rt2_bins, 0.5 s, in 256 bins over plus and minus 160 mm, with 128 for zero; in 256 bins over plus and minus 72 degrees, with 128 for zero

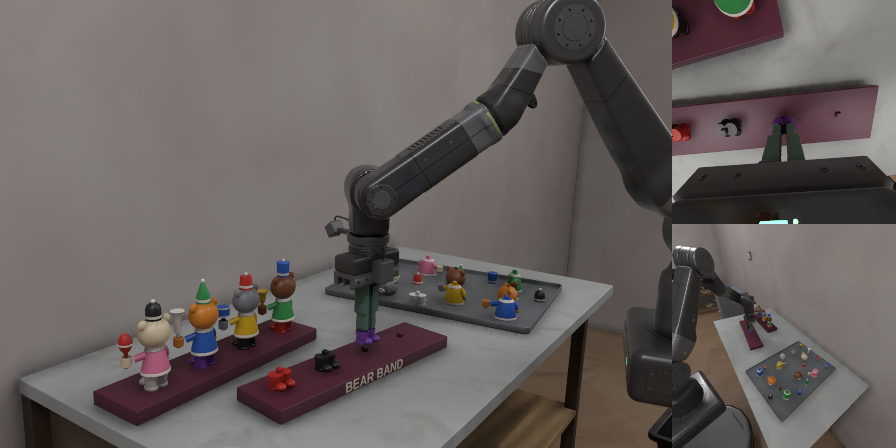R 585 230 78, 0 0 -100, -39 -92 0, 7. Base. Camera 254 1192 458, 37 -91 -21, -93 -38 2

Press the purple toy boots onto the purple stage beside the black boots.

0 128 129 126 128 128 129 255 128 128 128
